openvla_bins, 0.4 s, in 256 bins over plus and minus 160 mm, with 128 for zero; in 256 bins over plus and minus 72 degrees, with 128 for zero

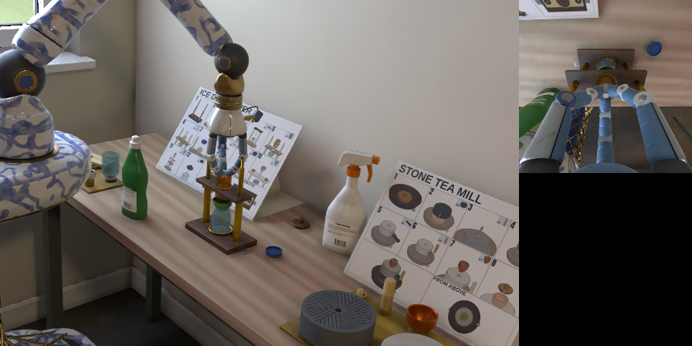R -81 -8 1529, -8 93 37, 21 38 -90, 7, tips 0 -12 146, 11 6 146, -9 5 146. Base. Camera 1441, 8 -92 -37

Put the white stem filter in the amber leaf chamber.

129 119 125 128 128 128 27 128 123 129 133 131 129 123 131 129 128 128 128
